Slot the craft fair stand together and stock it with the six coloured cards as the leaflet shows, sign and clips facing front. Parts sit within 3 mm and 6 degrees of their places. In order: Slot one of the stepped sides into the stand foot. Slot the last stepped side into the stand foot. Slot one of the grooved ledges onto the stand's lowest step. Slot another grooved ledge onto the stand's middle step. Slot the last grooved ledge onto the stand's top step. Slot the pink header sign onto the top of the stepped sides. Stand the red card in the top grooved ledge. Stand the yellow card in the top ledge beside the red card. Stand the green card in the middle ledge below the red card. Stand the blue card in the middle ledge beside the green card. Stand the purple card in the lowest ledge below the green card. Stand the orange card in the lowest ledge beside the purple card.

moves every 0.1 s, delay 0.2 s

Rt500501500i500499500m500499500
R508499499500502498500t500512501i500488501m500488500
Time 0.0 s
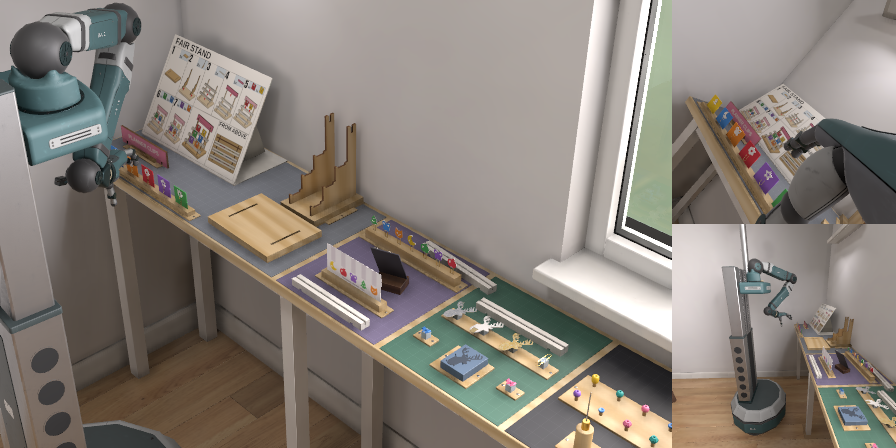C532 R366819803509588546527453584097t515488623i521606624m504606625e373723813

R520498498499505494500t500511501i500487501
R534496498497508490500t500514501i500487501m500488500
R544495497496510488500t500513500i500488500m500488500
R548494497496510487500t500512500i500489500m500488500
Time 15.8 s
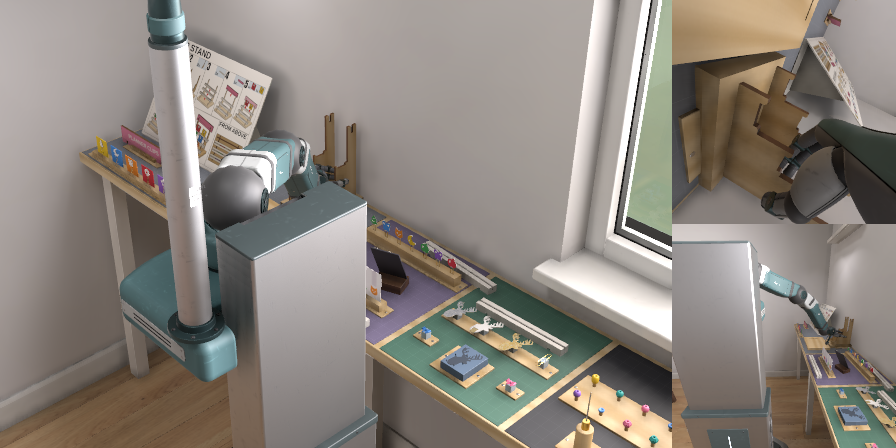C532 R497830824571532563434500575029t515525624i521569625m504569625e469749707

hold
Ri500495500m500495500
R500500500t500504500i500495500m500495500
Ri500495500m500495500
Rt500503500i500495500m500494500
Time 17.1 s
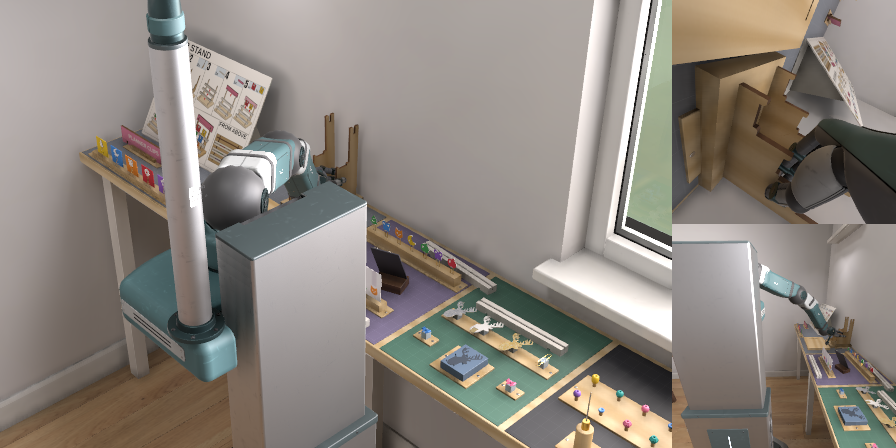C532 R497830824571532563434500575004t515535625i521553626m504553626e469749707

Rt501511497
Rm500495499
R500499500m500495498
R500495500
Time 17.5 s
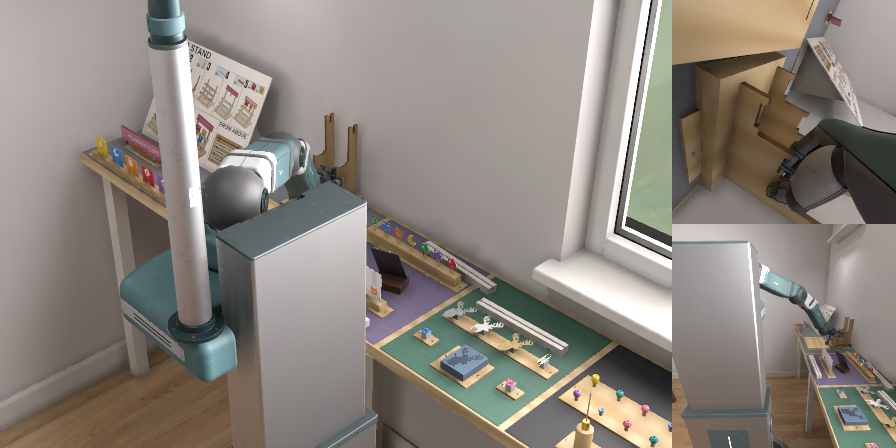C532 R497831824571532563434500575002t515537624i521553625m504553625e469749707

R500491500
R500488500
R500488499
R500486494
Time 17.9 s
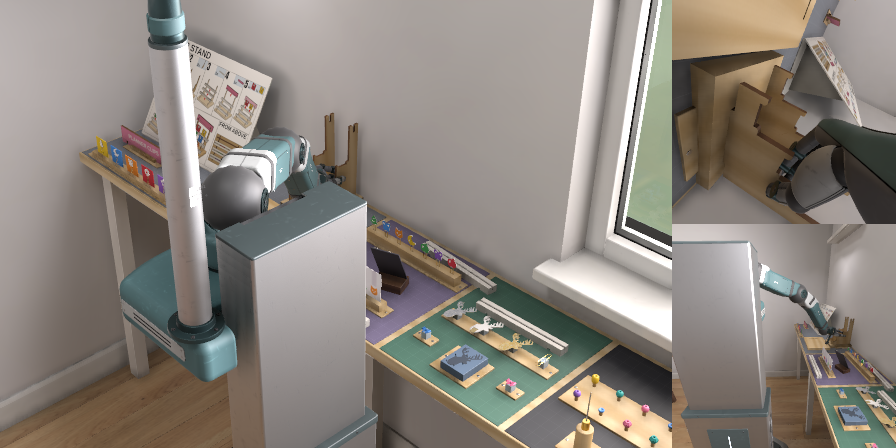C532 R497828824571532563433500575002t515536624i521553625m503553625e469745708

R499486486
R497490471
R495496458
R494501450500501500500
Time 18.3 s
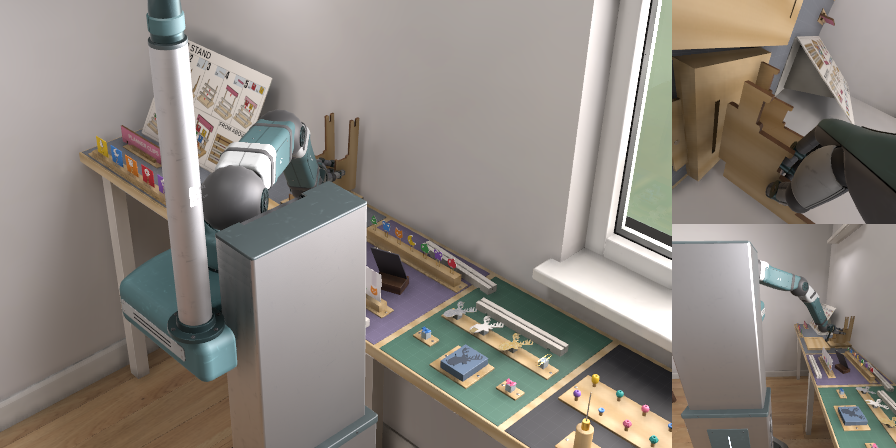C532 R496823820571532563434500575002t515536624i521553625m503552625e470733710

R495501448
R495501446
R495501446
R495502446500501500500
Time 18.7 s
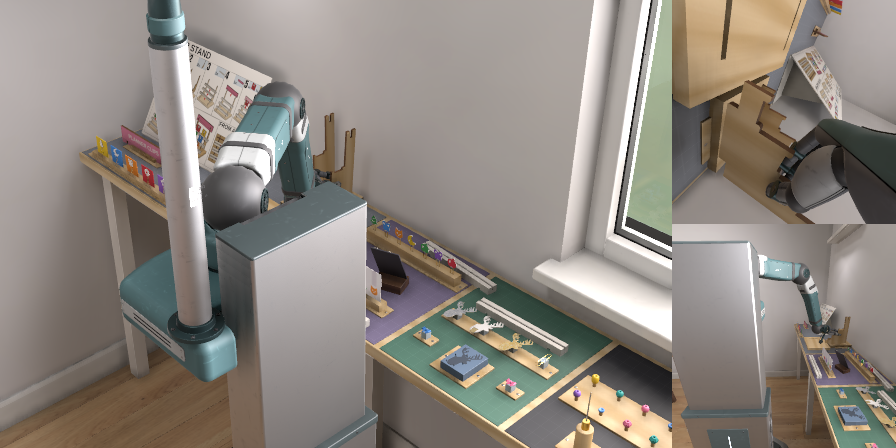C532 R494823802571532563434500575002t515536624i521553625m503552625e470723710

R496502448
R496502451t500511496m501497499
R497501457500501500500
R498501465
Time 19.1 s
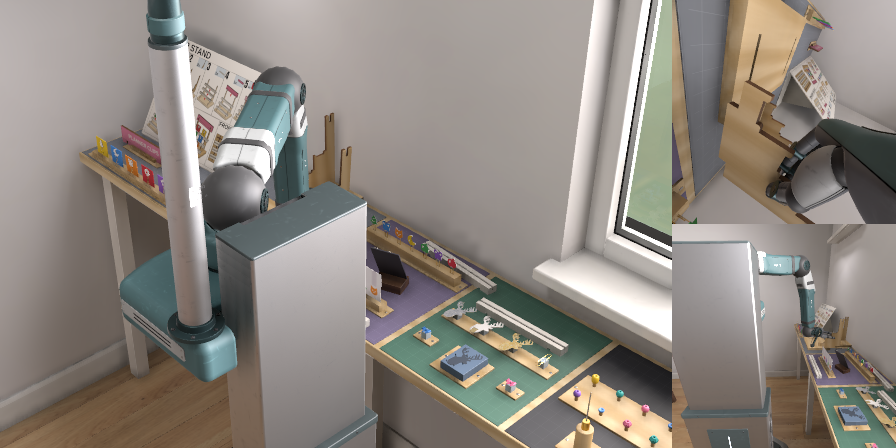C532 R491823778572532562435500576002t515536624i521553625m504552625e471715710

R499501474
R500501485
hold
R501500499
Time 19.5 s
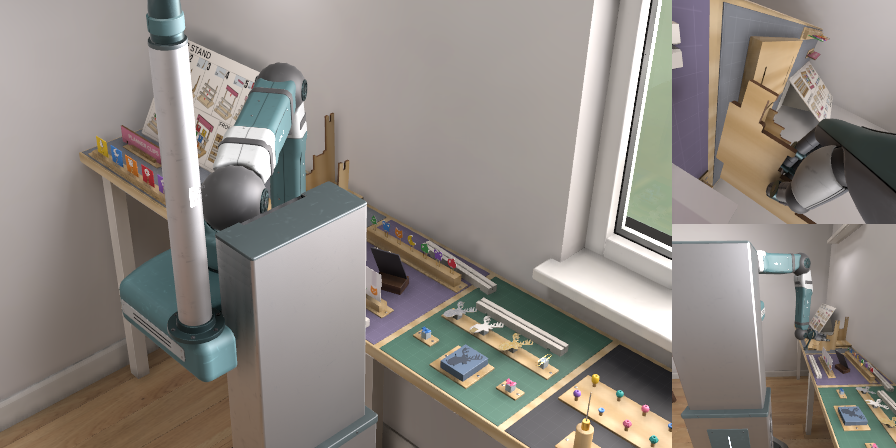C532 R490823766572532561435500576002t515537624i521553625m504553626e471714709

hold
B501500500
B507500500
B518500500
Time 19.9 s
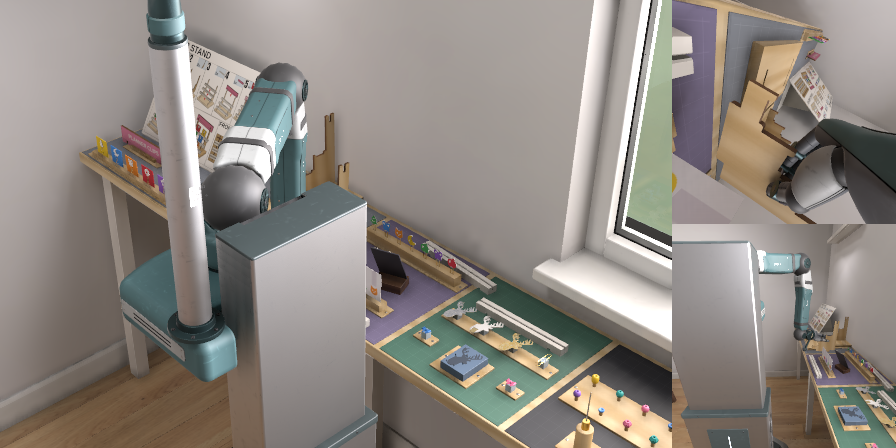C532 R490823764572532561435500576002t515537624i521553625m504553626e471714709

B533500500
R498501502500500499500 B545500500
B556500500
Rm500495498 B562500500
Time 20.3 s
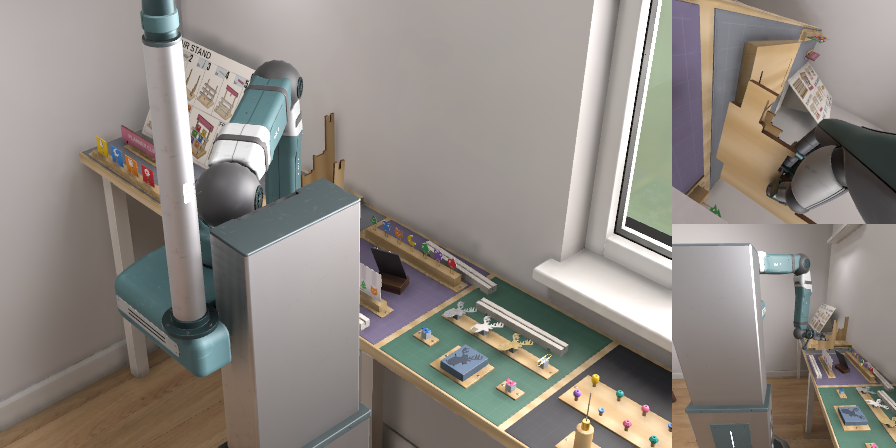C532 R484823771572532561435500576002t515537624i521553625m504553626e463714718

B566500500
B566500500
B563500500
B558500500
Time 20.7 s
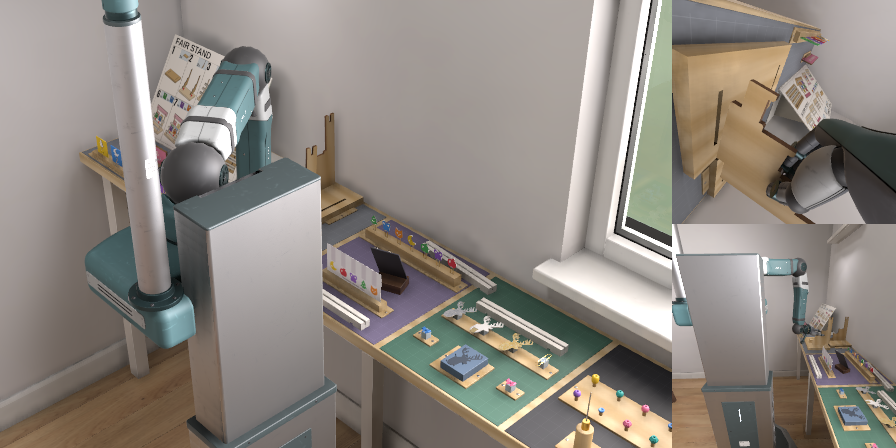C532 R469823787572532561435500576002t515537624i521553625m504553626e450714732

B548500500
B537500500
B524500500
B511500500
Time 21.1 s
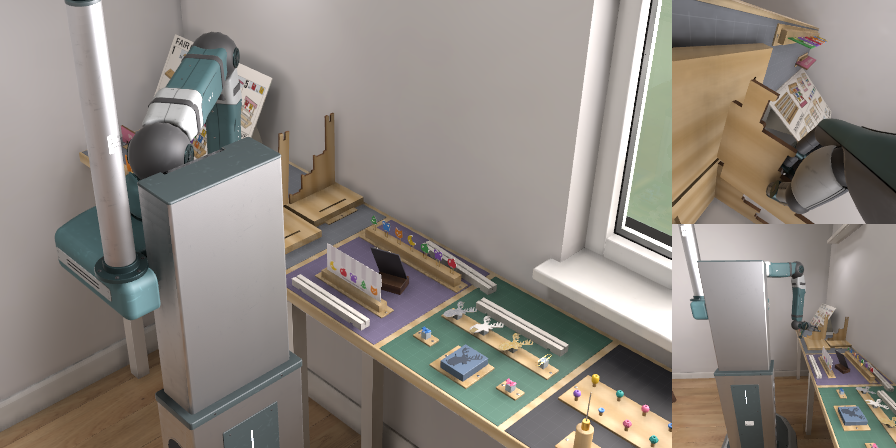C532 R452824805572532561435500576002t515537624i521553625m504553626e434714750

hold
hold
hold
hold
